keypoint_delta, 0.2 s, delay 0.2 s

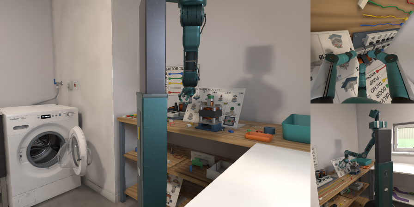R 230 130 1493, -17 73 66, -38 -67 64, 35, tips 0 -26 153, 22 13 153, -22 13 153. Base. Camera 296, 0 10 99, 100 0 0

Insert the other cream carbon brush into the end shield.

R479517520523497509580485520t500500500i499500500m500500500 B500500500
